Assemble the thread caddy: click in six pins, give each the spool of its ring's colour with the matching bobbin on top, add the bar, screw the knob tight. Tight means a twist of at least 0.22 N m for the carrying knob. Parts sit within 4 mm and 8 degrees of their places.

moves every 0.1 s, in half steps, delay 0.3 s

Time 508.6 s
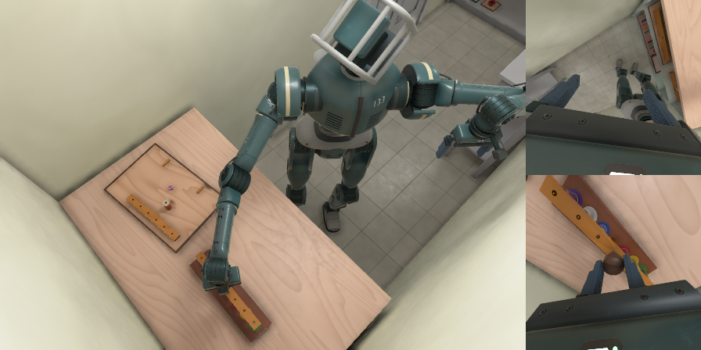C563 R468812310500600500598500520034e476768384 L643741391499600499400499496110e699721427

R499520499
R500522500
R500516500
R500512500
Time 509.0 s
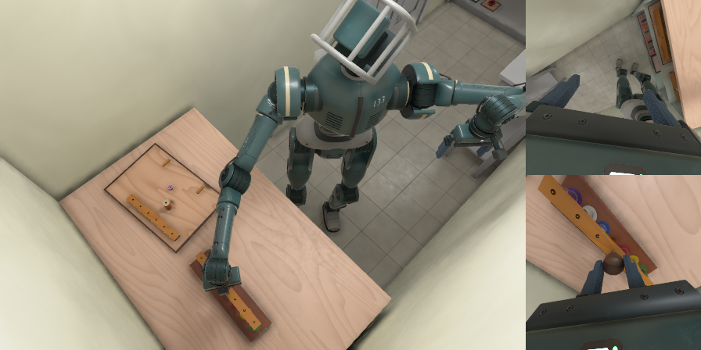C563 R468814310500600500598500520034e477768385 L643741391499600499400499496110e699721427

R500512500
R500512500
R500510500
R500506500
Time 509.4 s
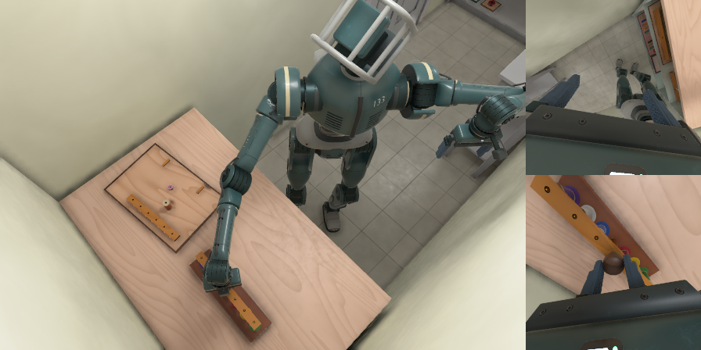C563 R468817310500600500598500520034e477769385 L643741391499600499400499496110e699721427

hold
hold
R500502500500522500492
R500502500500548500500
R500502500500576500500
